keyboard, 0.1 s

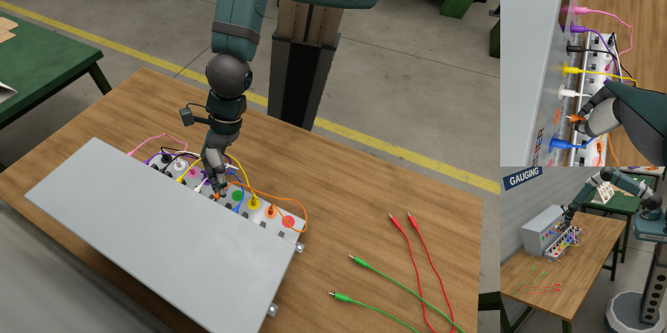R -70 461 243, 17 59 -79, -47 75 47, 2, tips 15 34 125, 16 58 126, 6 44 64. Camera 1447, -1 83 55, 100 1 0

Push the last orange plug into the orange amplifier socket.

> f1 s1 i2 q2 l1 x2
